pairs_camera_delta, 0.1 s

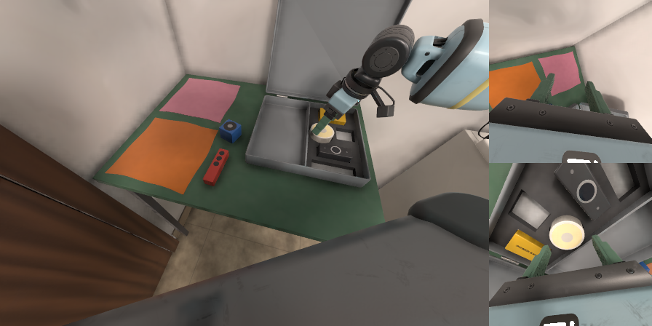R 241 -119 508, -15 44 89, -72 57 -40, 80. L -245 -368 286, -7 -5 100, 67 -75 1, 59. Base. Camera 417, 0 -58 -81

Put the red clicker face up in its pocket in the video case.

R: position x=-32 y=-4 z=-25 rotation rx=-1.8 ry=+3.6 rz=+5.0 grip=-5 | L: position x=+0 y=+0 z=+0 | base forward=+0 left=+0 turn_left=+0.0
